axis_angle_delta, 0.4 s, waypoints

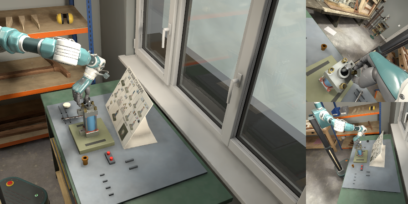R 249 -446 1005, -4 3 -100, -94 33 5, 8, tips 13 31 124, 19 63 125, 6 45 69, -10 42 62, -21 41 56. Base. Camera -837 -1258 1920, 77 30 -56, 40 -92 6

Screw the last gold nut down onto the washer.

position: 0.0 0.0 0.1; rotation: 0.20 -0.97 -0.13 0.3; gripper: 0.0; thumb: -0.2 1.3 -0.1; index: 0.4 -1.3 -0.2; middle: 0.0 0.0 0.0; little: 0.0 0.0 -0.1
base: 0.0 -0.1 0.0
